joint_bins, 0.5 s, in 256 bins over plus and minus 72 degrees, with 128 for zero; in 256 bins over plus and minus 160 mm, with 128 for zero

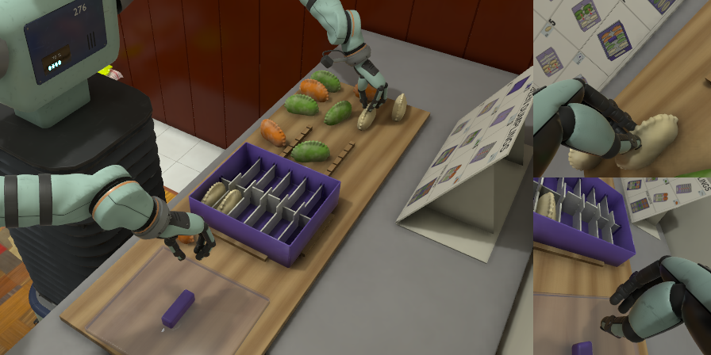R joints 77 70 -78 105 100 -44 11, 517 -181 127, 0 0 -100, 62 78 0, 15, tips 13 26 105, 18 53 106, 3 53 105. L joints 65 81 -80 82 87 -34 36, 569 453 70, 0 0 -100, -100 -1 0, 2, tips 13 -31 105, 18 -45 106, 3 -46 106. Torso joints 244. Base. Camera 928 -603 842, -38 62 -68, 85 53 1

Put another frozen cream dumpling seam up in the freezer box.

128 128 128 128 128 128 128 46 128 128 128 128 128 128 128 128 128 140 138 127 140 134 115 135 0 128 127 128 128 128 128 128 128 128 128 128 128 128
